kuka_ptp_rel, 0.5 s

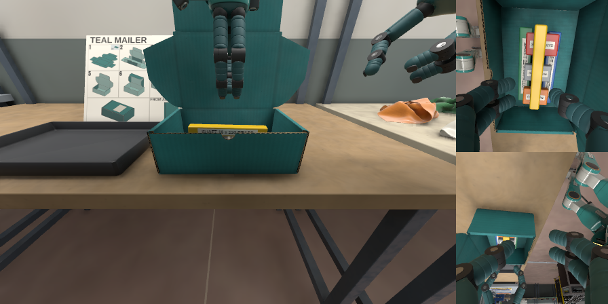R joints 65 82 -25 104 -58 89 28, 444 -243 970, -13 56 -82, -98 -22 0, 40, tips 0 -29 146, 12 28 146, -12 28 147. L joints 111 38 -65 94 -88 98 80, 479 -3 939, 1 -1 -100, 100 0 1, 39, tips 0 29 145, 12 -28 146, -12 -27 147. Torso joints 407. Base. Head 0 28. Camera 191 0 963, 88 0 -47, 0 -100 0

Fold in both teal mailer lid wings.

R: PTP_REL {A1 0.62, A2 -0.85, A3 -0.61, A4 -1.19, A5 -0.46, A6 0.56, A7 -0.30}
R: GRIP(40.4)
L: PTP_REL {A1 -0.11, A2 -0.37, A3 -0.19, A4 -1.29, A5 -0.12, A6 -0.09, A7 -0.98}
L: GRIP(39.4)
SET_base({forward -32.9, left 1.1, turn_left -0.17})
